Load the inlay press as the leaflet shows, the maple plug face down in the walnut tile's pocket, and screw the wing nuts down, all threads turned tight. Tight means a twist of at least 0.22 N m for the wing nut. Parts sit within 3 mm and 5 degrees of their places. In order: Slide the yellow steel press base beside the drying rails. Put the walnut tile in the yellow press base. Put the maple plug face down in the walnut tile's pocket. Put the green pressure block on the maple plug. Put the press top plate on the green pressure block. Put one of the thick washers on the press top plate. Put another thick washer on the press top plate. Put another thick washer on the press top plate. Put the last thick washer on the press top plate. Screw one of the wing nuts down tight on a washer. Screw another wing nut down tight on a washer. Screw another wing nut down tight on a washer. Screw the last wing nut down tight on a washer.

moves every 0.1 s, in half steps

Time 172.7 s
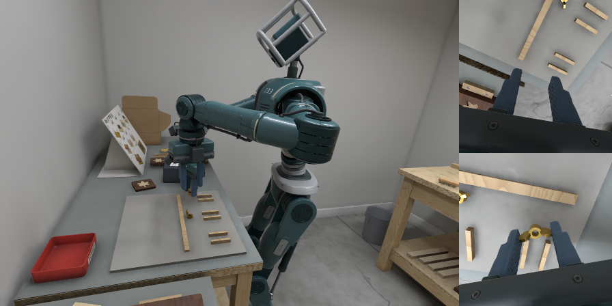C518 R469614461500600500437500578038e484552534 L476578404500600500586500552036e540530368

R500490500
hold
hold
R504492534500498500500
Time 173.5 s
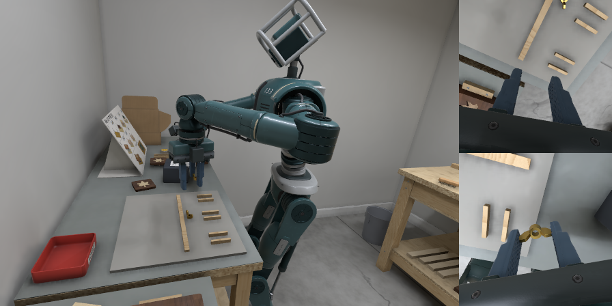C518 R472606483500600499433501574038e480551555 L476578404500600500586500552036e540530368

R513472624502492500500
R513472626502492500500
R513472626502492498500
R513474626502492498500
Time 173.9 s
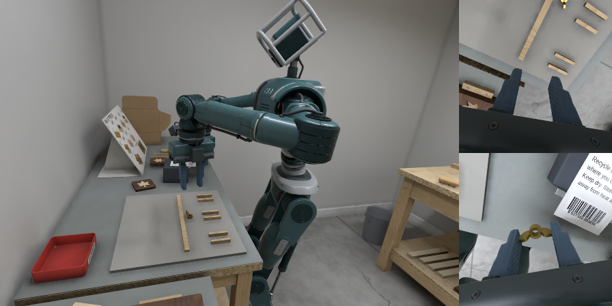C518 R475600510500600499429500570038e482547582 L476578404500600500586500552036e540530368

R513474624500490500500
R513474626500490500500
R511474626502492500500
R505478626502492498500
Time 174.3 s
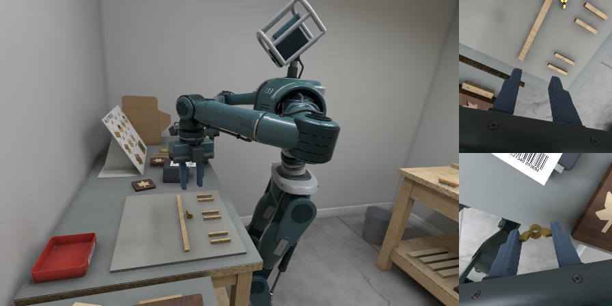C518 R477596534499600499425500566038e495542607 L476578404500600500586500552036e540530368

R499482628502492498500
R493486628502492500500
R487490626500490500500
R479494624500490500500
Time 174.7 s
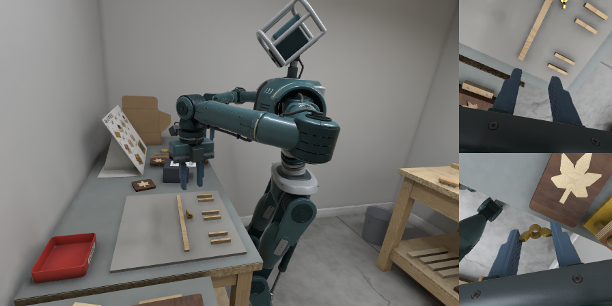C518 R476592561499600499420500560038e516537626 L476578404500600500586500552036e540530368

R475498624502492500500
R473500624502492500500
R471500624502492500500
R471500624502492500500
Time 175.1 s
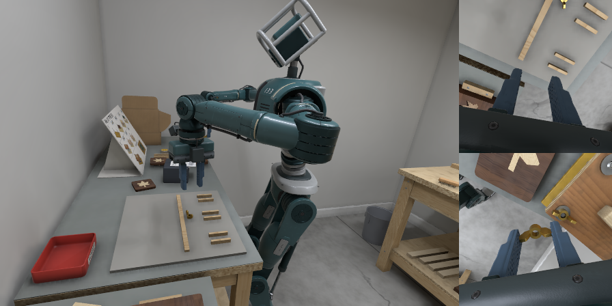C518 R470592592499600499416500555038e532534633 L476578404500600500586500552036e540530368

R471500622500490500500
R471500622500490500500
R473500622502492500500
R475504616502492500500
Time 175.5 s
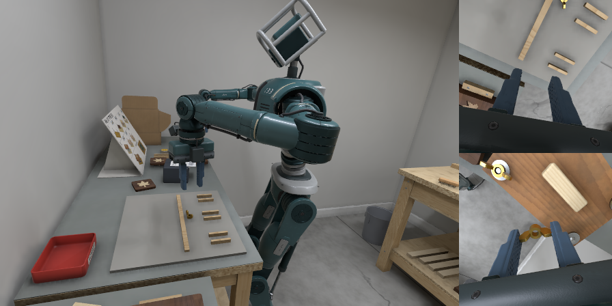C518 R465592615499600499413500550038e538532634 L476578404500600500586500552036e540530368

R475510606502492500500
R479522584502494502500
R487530558500494502500e488500498
R492520528
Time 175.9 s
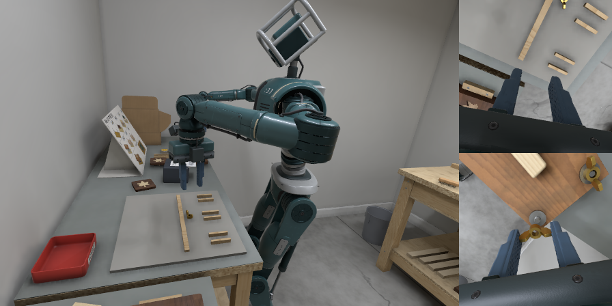C518 R460597635499600499411499545038e536533634 L476578404500600500586500552036e540530368

R496506508
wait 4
R500500498
hold
R500500498
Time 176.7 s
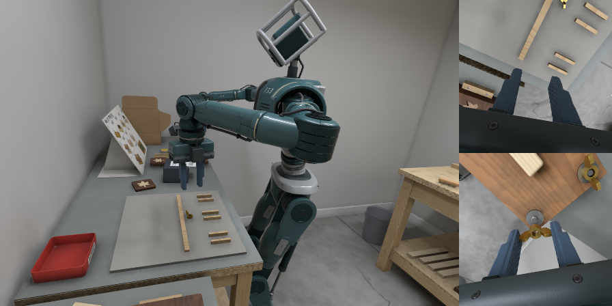C518 R460597635498600499411499545038e536533634 L476578404500600500586500552036e540530368

hold
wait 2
R496506494500502498500
R494512488500504498500
R494514492
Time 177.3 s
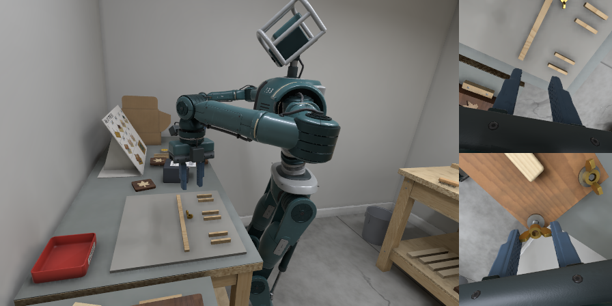C518 R460598634499600499411500546038e535533634 L476578404500600500586500552036e540530368

R498512498
R500510500
R500510500
R500508500
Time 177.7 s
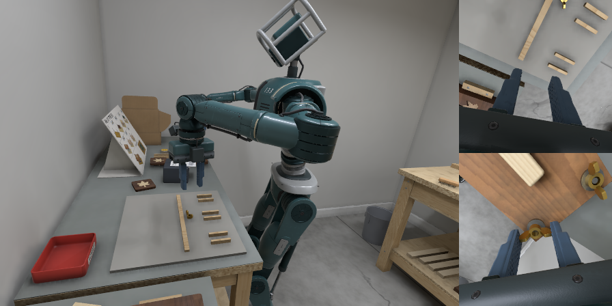C518 R459601633499600499412500547038e534534633 L476578404500600500586500552036e540530368

R500508500502508500500
R500508500502548500500
R500508502502592502500
R502506502500612502500
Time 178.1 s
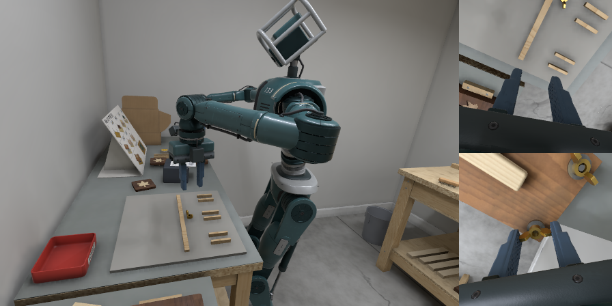C518 R459601633499600500426499567038e534534633 L476578404500600500586500552036e540530368

R504506502500616500500
R502506502502618500500
R500500500502618500500
R500500500502616502500
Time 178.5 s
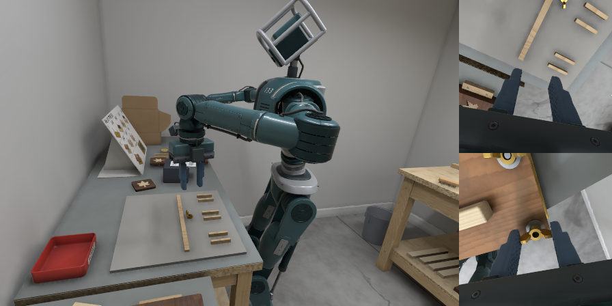C518 R459601634499600501503499600038e534535633 L476578404500600500586500552036e540530368

R502500500502608502500e498492502
R502496498502568500500
R500494498
R500492498500504500500
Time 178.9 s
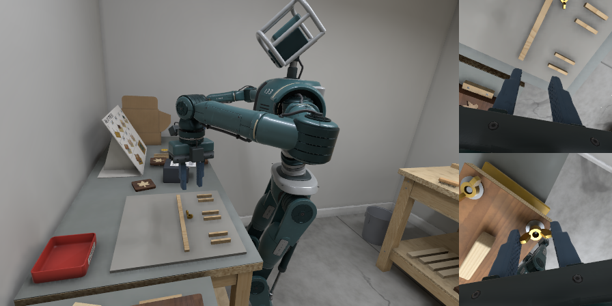C518 R459601634500600502561499579038e534534633 L476578404500600500586500552036e540530368

hold
hold
R500494498500500500510
R500494498500500500508
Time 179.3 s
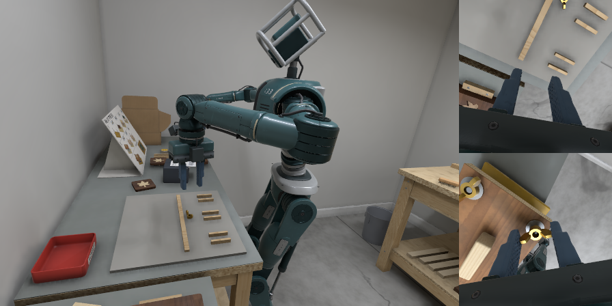C518 R459601634500600502562499579038e534534633 L476578404500600500586500552036e540530368

hold
R502500500
R498500502
R486500510
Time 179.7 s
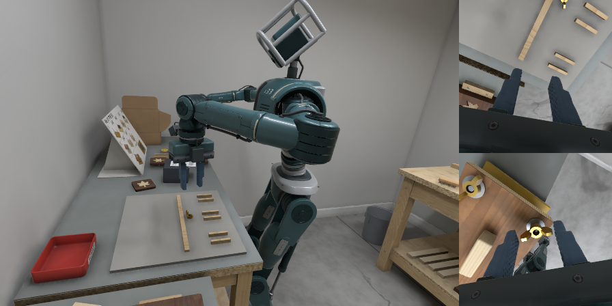C518 R459600633500600502562499579046e534534633 L476578404500600500586500552036e540530368

R476500522
R494500546
R523498562
R550498541
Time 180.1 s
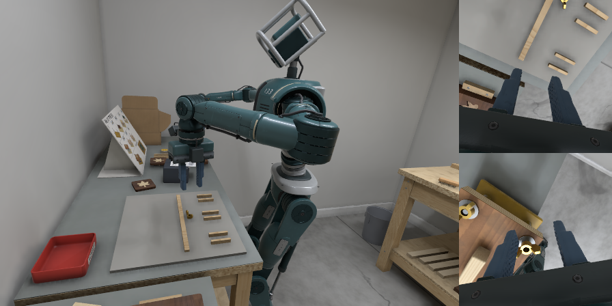C518 R459600642500600501562499579046e533534633 L476578404500600500586500552036e540530368

R562498507
R554500471
R537500448
R501502444
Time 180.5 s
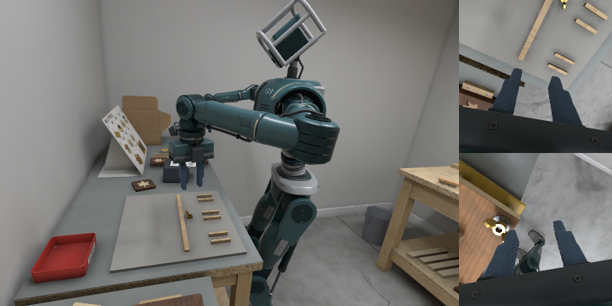C518 R469600640499600502562499579046e544532636 L476578404500600500586500552036e540530368

R464502458
R442502489
R438502523
R462500548
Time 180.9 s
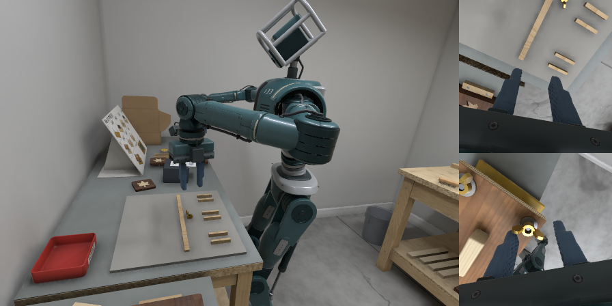C518 R460601636500600502561499579046e534534634 L476578404500600500586500552036e540530368

R495500558
R532500544
R558500517502500500500
R562500481
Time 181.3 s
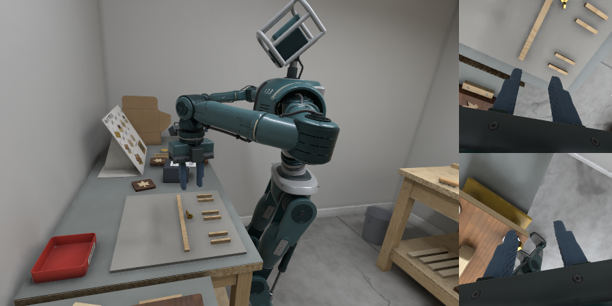C518 R464600644499600502561499579047e538533635 L476578404500600500586500552036e540530368

R546500452
R507500442
R470502452
R446502483
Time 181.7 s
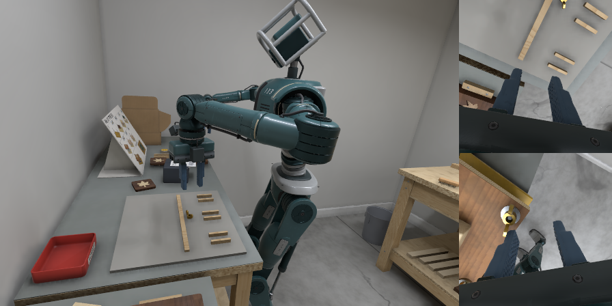C518 R467601634500600502562498579045e541533635 L476578404500600500586500552036e540530368

R438502515
R456500544
R485500560
R526500548
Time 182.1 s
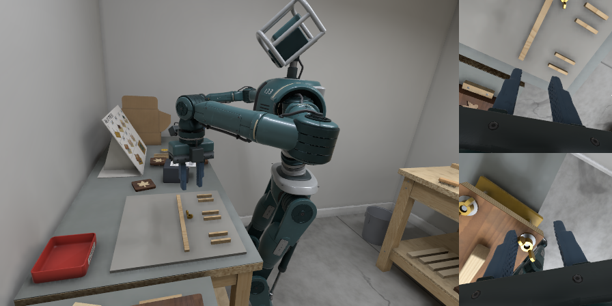C518 R458601640500600502561499579046e532535633 L476578404500600500586500552036e540530368

R554498521
R562500485
R552500455
R517502444
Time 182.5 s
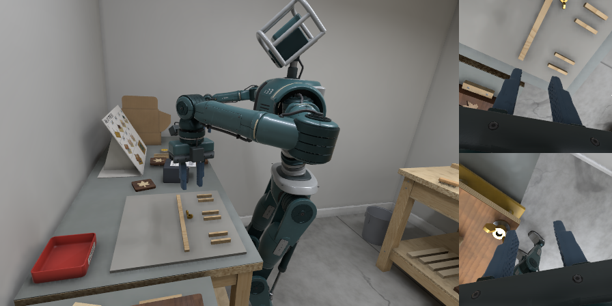C518 R468601641500600502562499579046e543532636 L476578404500600500586500552036e540530368

R477502450
R448504477
R436502507e442508487
R452500540
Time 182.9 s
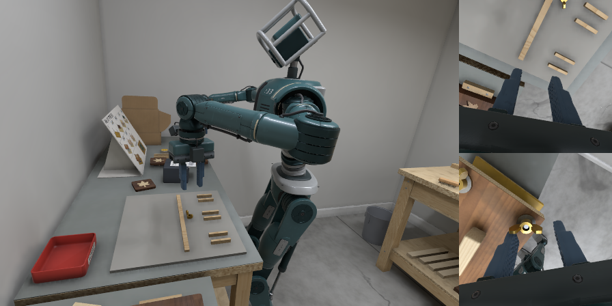C518 R461601635500600502561498579046e535534634 L476578404500600500586500552036e540530368

R479498558
R523500550
R552500527
R562500493
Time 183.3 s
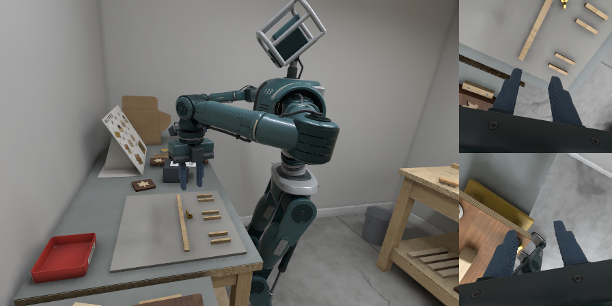C518 R463601644500600502561499579046e537533634 L476578404500600500586500552036e540530368

R554500461
R523502444
R487502446
R460502476
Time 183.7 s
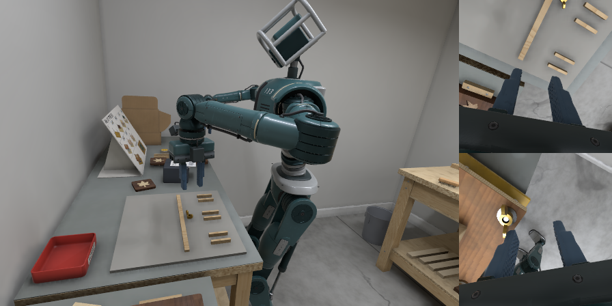C518 R468601635500600503562498579045e542532635 L476578404500600500586500552036e540530368

R448502507
R464500514
hold
hold
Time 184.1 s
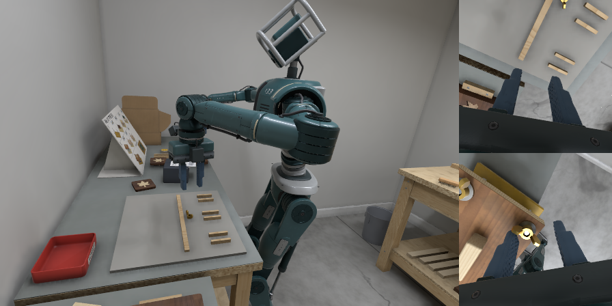C518 R461601636500600502561499579046e535534634 L476578404500600500586500552036e540530368

hold
R500500502
R498500500500498500500
R492502492498488500500
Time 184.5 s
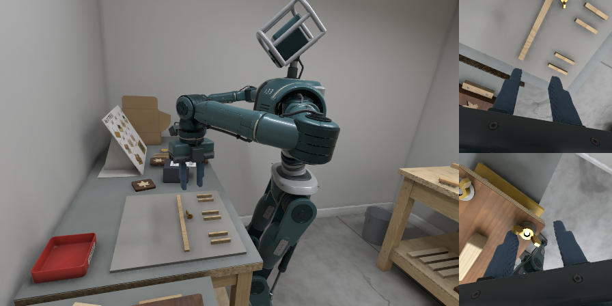C518 R461601636500600502560499580046e535534634 L476578404500600500586500552036e540530368

R488506486496478500477
R492504488498484500500
R498502496500494500500
hold
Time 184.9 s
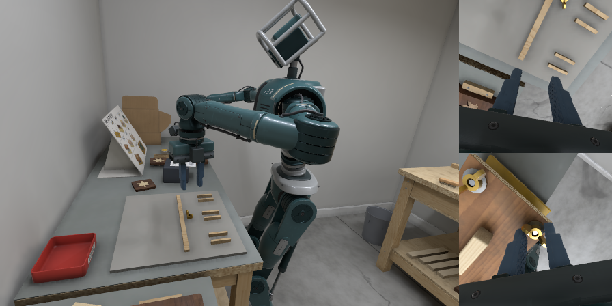C518 R459602634500600500552500585023e534535633 L476578404500600500586500552036e540530368

R500500500
hold
R500500500500506500500
R500500500500538500500
R500500500500572500500
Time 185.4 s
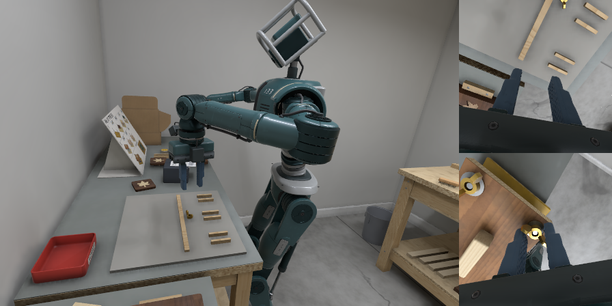C518 R459602634500600500562500579023e534535633 L476578404500600500586500552036e540530368

R500500502502588502500
R500500502502590502500
R500500502502590502500
R500500502500592500500
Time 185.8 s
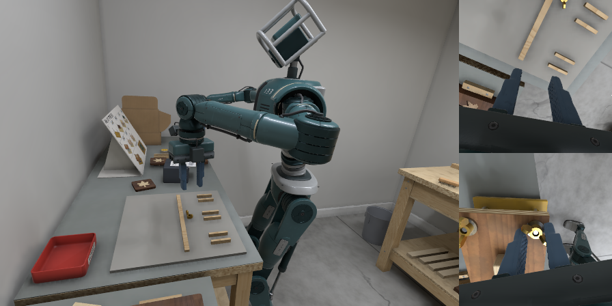C518 R459602634500600500595500532023e534535633 L476578404500600500586500552036e540530368

R500500500500592500500
R500500500502584502500e498496500
R500500500502552502500
R500500500500518500500
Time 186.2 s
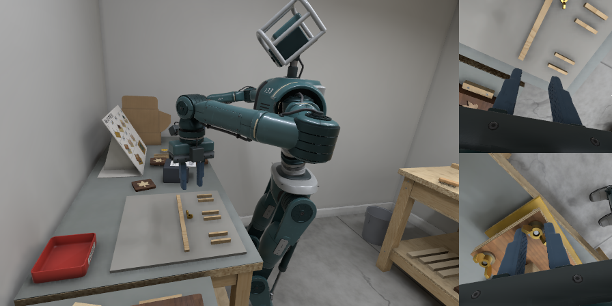C518 R459602634499600501595501468024e534535633 L476578404500600500586500552036e540530368

hold
hold
R500500500500538500500
R500500500500574500500
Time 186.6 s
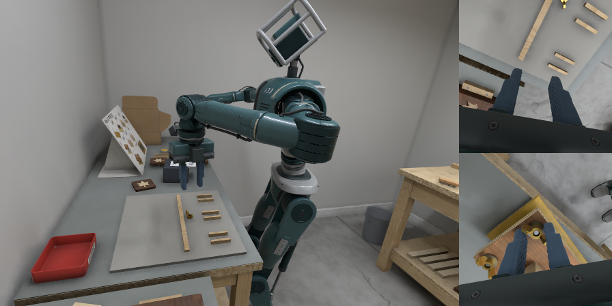C518 R459602634500600500593500464024e534535633 L476578404500600500586500552036e540530368

R500500500500588502500
R500500500502582502500
R500500500500552500500
R500500500500520500500
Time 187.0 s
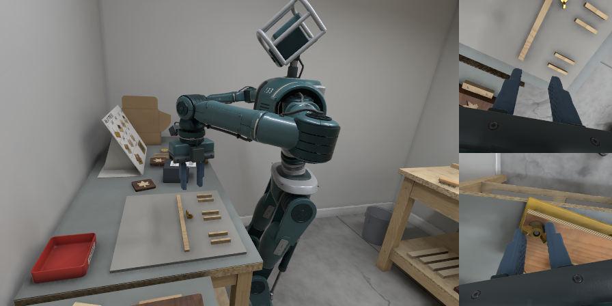C518 R459602634500600500556500417026e534535633 L476578404500600500586500552036e540530368

R498500500500506500497
hold
hold
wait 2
R498500500500516500500
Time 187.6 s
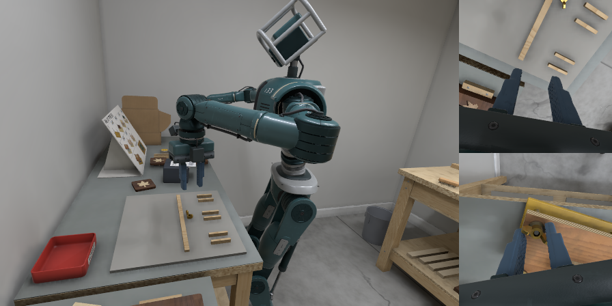C518 R460602634500600500554500416026e534535633 L476578404500600500586500552036e540530368

R498500500500528500500
R498500500500522502500
hold
R498500500500506500500
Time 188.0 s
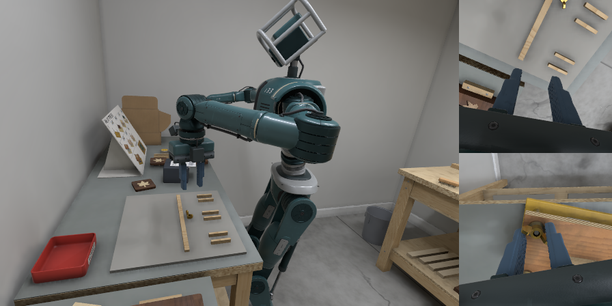C518 R460602634500600500545500411026e534535633 L476578404500600500586500552036e540530368

hold
hold
R498498500500494500510
R498494496500486500500
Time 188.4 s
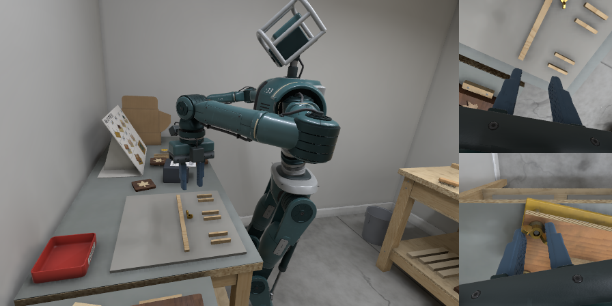C518 R459602634500600500549500413030e534535633 L476578404500600500586500552036e540530368

R498478480500482500500
R498462458500476500500
R497464426500454500500
R497476400500430500500e482492496
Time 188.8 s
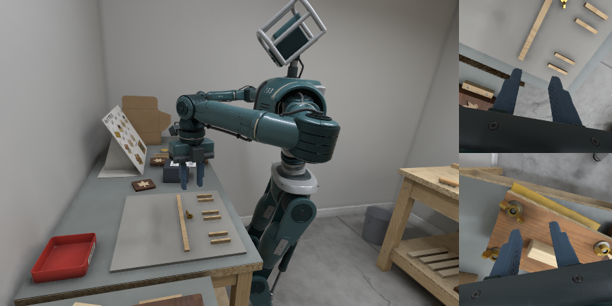C518 R459595622500600500571500430036e533534633 L476578404500600500586500552036e540530368

R495484386500420500500
R495488384500418498500
R495492388500420498500
R495494396498426498500
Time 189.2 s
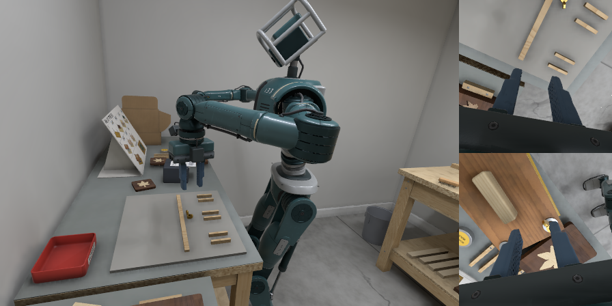C518 R457593597500600501599500483036e526535631 L476578404500600500586500552036e540530368

R497494410498438498500
R497494428498450500500
R498496460498472500500
R500500488500490500500
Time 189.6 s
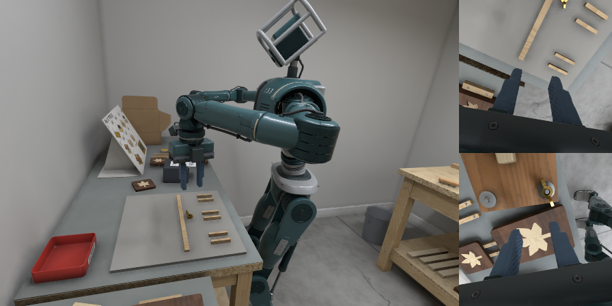C518 R457592585500600500599500513036e519536627 L476578404500600500586500552036e540530368

hold
hold
hold
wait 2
R498500502
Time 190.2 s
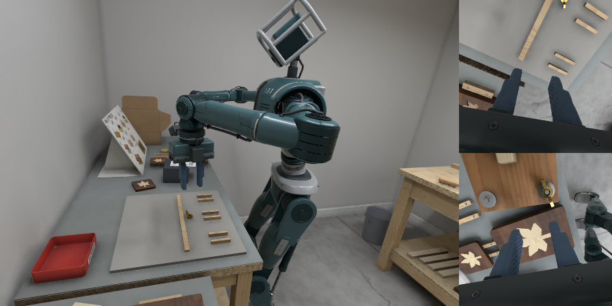C518 R457592585500600500599500514036e519536627 L476578404500600500586500552036e540530368

hold
R500500500
hold
hold
B499501505
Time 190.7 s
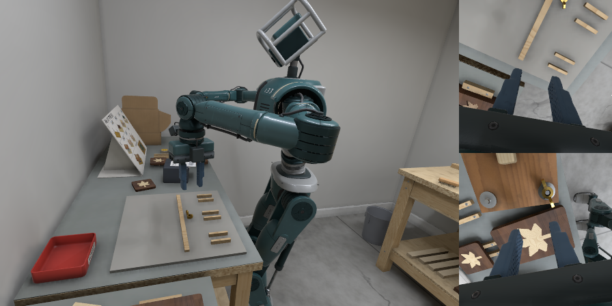C518 R457592585500600500599500514036e519536627 L476578404500600500586500552036e540530368

B497504518
B493508536
B490511550
B488512558
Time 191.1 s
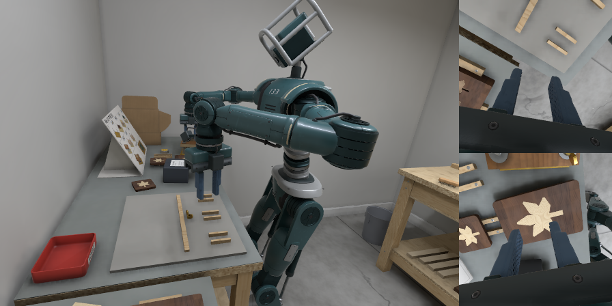C518 R451592568500600500597500526036e510536619 L491578390500600500579500561036e556530363

B488512558
B490511551
B493508537
B496504519
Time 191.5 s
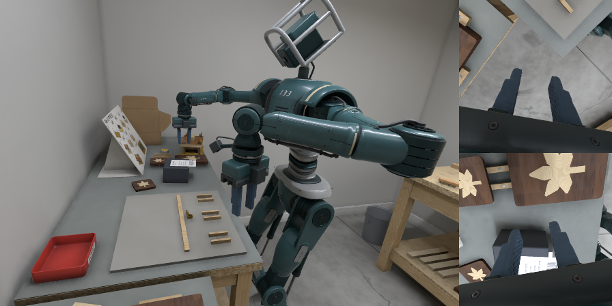C518 R447592547500600501592500539036e497536605 L511578377500600500570500572036e581530358

hold
hold
hold
hold
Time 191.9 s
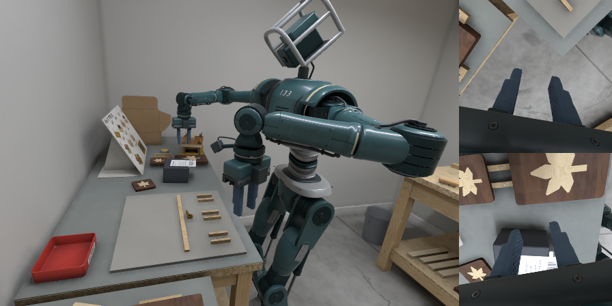C518 R447592547500600500592500539036e496536604 L511578377500600500570500572036e583530358

hold
hold
R508506464500484500514
R517514426500464500500
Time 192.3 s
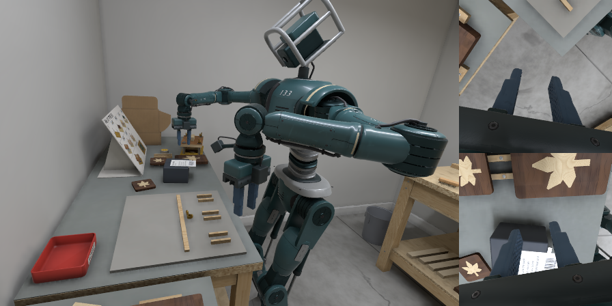C518 R448593542500600500589500546040e495536603 L511578377500600500570500572036e583530358

R523520396500450500500
R527522382500444498500
R529522376500442498500
R529522374498440500500
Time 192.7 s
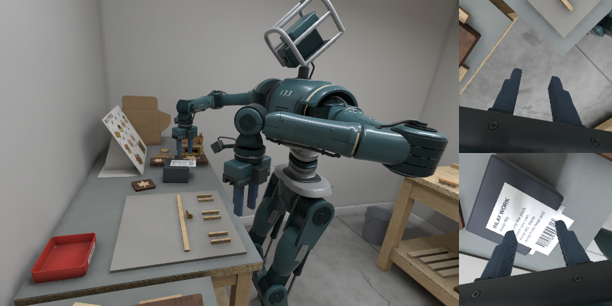C518 R454597516500600501562499579050e484541588 L511578377500600500570500572036e583530358

R529522372498438500500e453514404
R529524372498440500500e459514396
R529522372498440500500e467514390
R529524374498440500500
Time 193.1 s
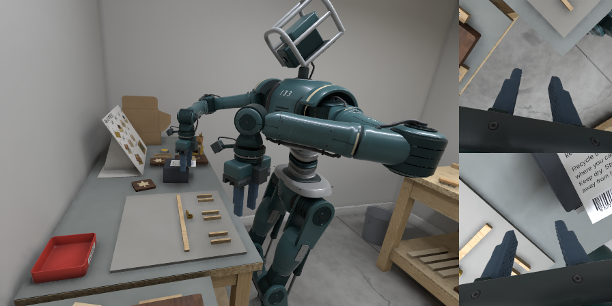C518 R459602492500600500526500597050e474545566 L511578377500600500570500572036e583530358

R529522374498440500500
R531522374498440500500
R529522372498440500500
R529524374500440500500
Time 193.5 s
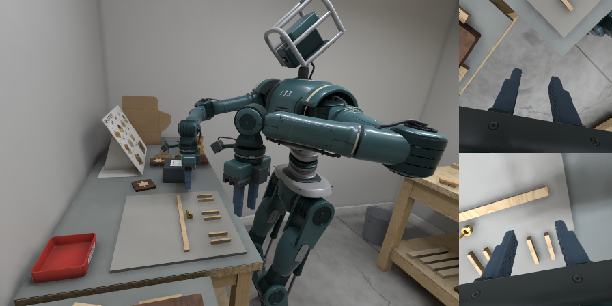C518 R466608460501600500474500597050e473547539 L511578377500600500570500572036e583530358

R527522378498442500500
R525520386498446502500
R521518404498454502500
R517514424498462500500
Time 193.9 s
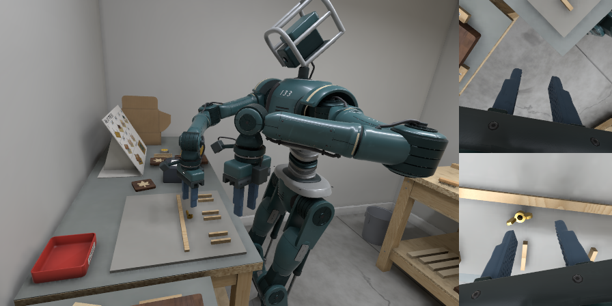C518 R471612437501600500440501580050e480548514 L511578377500600500570500572036e583530358

R508508458498478500500
R502502486
R498500500
hold
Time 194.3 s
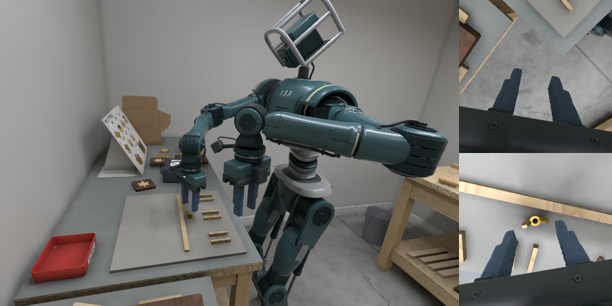C518 R472612434500600499435501576050e483548508 L511578377500600500570500572036e583530358

hold
hold
R498516500
R498530498502500500500
R500534498
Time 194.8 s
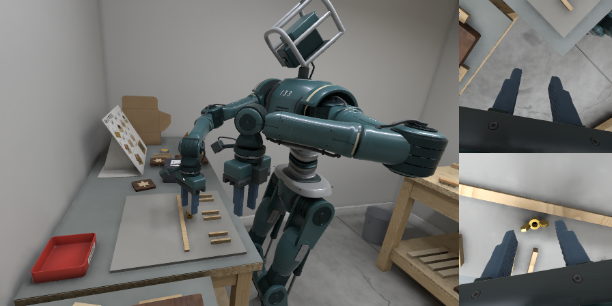C518 R472616434500600500435501576050e484550507 L511578377500600500570500572036e583530358

R502530498
R500520500
R500510500
R500504500
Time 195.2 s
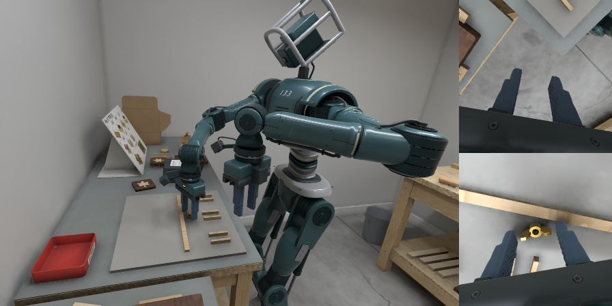C518 R472620433500600500435500576050e486552506 L511578377500600500570500572036e583530358

hold
R500500500500500500479
hold
hold
